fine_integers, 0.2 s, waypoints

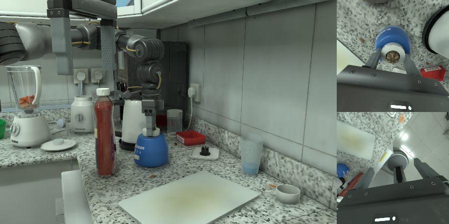R 527 -20 381, 0 0 -100, 0 -100 0, 110. L 421 538 125, 0 0 -100, -19 98 0, 61. Base. Camera 771 -411 397, -28 94 -20, 96 29 0
52666,-1996,38098,31412,0,-12,11000,42059,53765,12484,2940,-31259,-15,6089,0,0,0

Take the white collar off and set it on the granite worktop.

52648,-1982,38118,31413,1,-3,11000,42075,53799,12446,10672,-29524,-4,5104,2,0,1
